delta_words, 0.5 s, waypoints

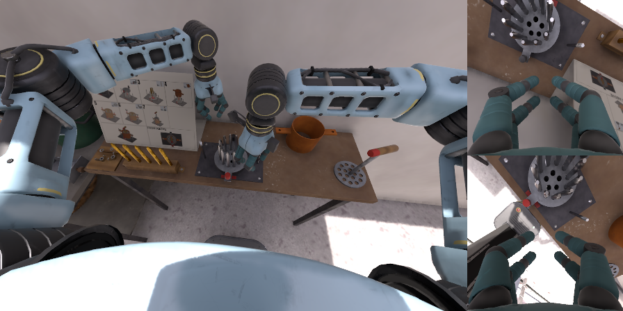R 56 386 236, 1 100 1, 69 -1 72, 30, tips 19 -23 131, 19 23 131, -19 23 131, -19 -23 131. L -74 387 431, 2 100 0, -95 2 -30, 18, tips 18 17 130, 19 -17 130, -19 -16 130, -19 16 130. Base. Head 7 57. Camera 1368, 0 84 54, 100 0 0

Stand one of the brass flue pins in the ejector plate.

R right 112 up 3 away 82 tipnear 1 ccw 54 tipright 1 open 1t500499499i500500500m500500500r500500500 L left 59 down 11 near 73 tipaway 1 cw 58 tipleft 1 open 4t500502502i500498501m500497502r500503502 B500500500
